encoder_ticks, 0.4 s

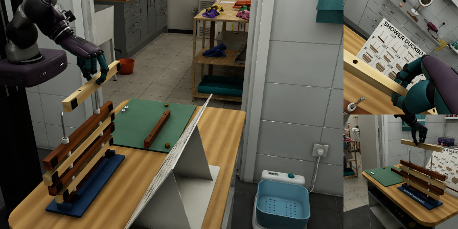R joints 1 39 -63 93 84 65 -91, 526 -298 332, 12 1 -99, 99 3 12, 13, tips 15 32 124, 24 60 125, 6 61 125, -10 42 56, -22 42 51. Torso joints 753. Base. Camera 1011 -1160 689, -26 86 -44, 96 28 0
2063,2495,1334,3103,2999,2786,1008,13,15,32,124,24,60,125,6,61,125,-10,42,56,-22,42,51,753,0,0,2048

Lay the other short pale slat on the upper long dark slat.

2160,2520,1345,3063,3004,2839,979,0,16,48,119,22,53,123,6,53,121,-10,42,56,-21,41,51,752,0,0,2048
